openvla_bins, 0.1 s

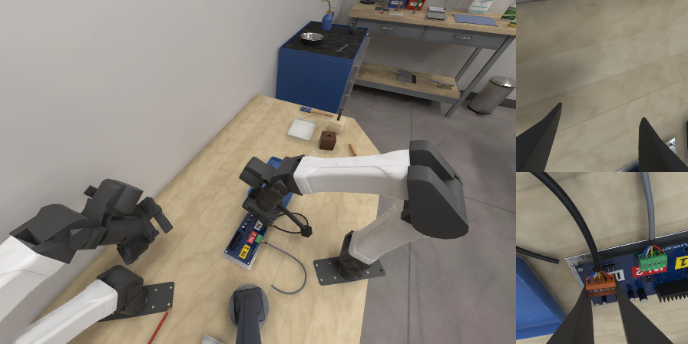R 31 154 647, -30 50 81, -47 66 -58, 25. L -306 124 568, 9 26 96, 75 -66 10, 75. Camera 1442, 0 -65 -76

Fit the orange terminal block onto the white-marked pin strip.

128 129 129 130 123 124 49 128 128 128 128 128 128 255
